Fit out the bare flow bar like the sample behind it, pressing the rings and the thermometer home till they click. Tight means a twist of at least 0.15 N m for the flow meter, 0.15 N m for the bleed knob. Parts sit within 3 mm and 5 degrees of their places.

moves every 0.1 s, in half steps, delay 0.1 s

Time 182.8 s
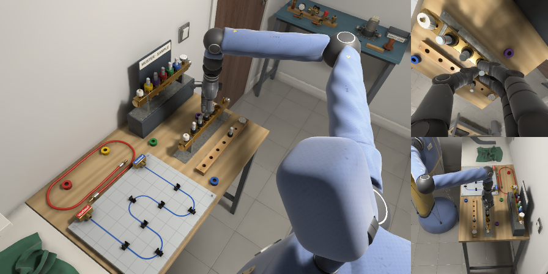C549 R523735497500600500495500600000t500488676i515506676m485511677e625631469

R500496497500478500500t500492501i500512502m500507501
R502496499500454500500t500492501i500513502m500507501
R502496499500424500500t500496500i500510502m500506501e499492498
R502496499500408500500t500499500i500503501m500502500
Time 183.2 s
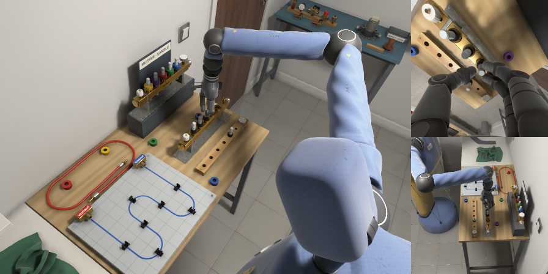C549 R523735497500600500476500597014t500481677i515517678m485517678e625629469

R503494498500406500500i500499500e499490498
R503496498500404500500m500499500
R502498499500404500500i500498500m500499500e499490498
R500498500500404500500
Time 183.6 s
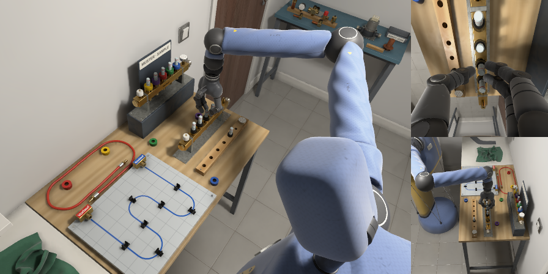C549 R524735497500600500419500558017t500480677i515520678m485520678e625626468

R501496502500404500500e493486497
R500496500500406500500
R500496500500406500500
R500496500500404500500e492490499
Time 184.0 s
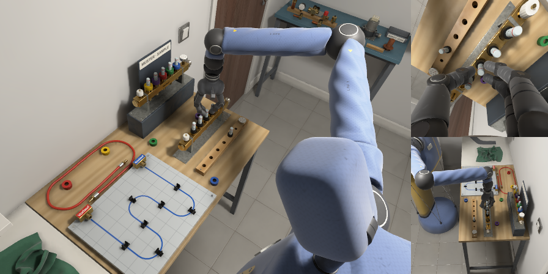C549 R524735498500600500401500490016t500480677i515519678m485519678e624623467

R498496501500404500500
R497496500500404500500e489486498
R497496500500404500500
R496496498500404500500
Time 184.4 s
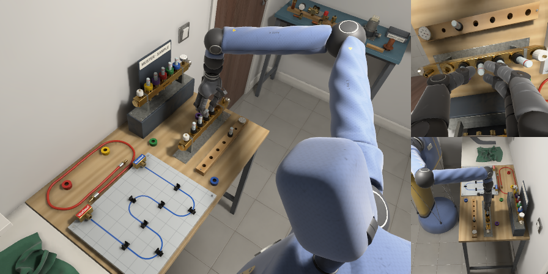C549 R523735499500600500432500426016t500480677i515519678m485519678e623620467

R496498498500406500500e486486498
R496496498500406500500
R496494498500406500500
R498496497500404500500e488484497
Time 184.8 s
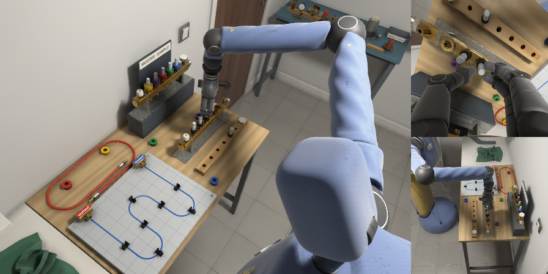C549 R522735499500600500497500400016t500480677i515519678m485519678e621616466

R498496497500404500500
R496496495500404500500
R498498494500402500500e488482497
R498496494500402500500
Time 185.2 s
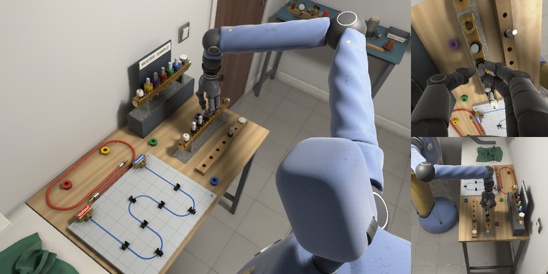C549 R522735499500600500565500424016t500480677i515519678m485519678e618612465

R498494494500402500500
R500498493500400500500e488482494
R498496494498400501500
R501496494500400500500e487478492
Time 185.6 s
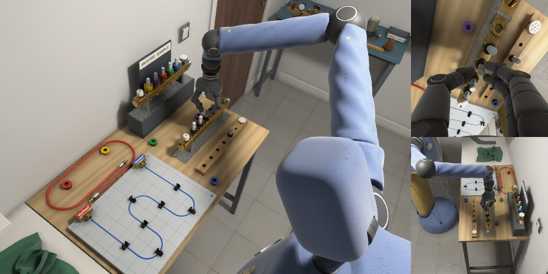C549 R521735498500600500599500488016t500480677i515519678m485519678e616606463

R501496494500400500500
R501494494500400500500
R504496495500402500500e487478492
R504496495500404500500
